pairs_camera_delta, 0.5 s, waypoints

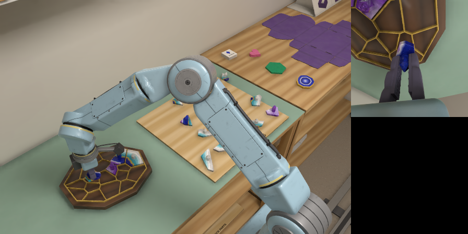R -246 168 975, 2 73 69, 46 60 -65, 12. Base. Camera 884, 0 -73 -68

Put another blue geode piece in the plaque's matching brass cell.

position x=-12 y=+3 z=+4 rotation rx=-0.2 ry=-2.7 rz=-1.5 grip=-5
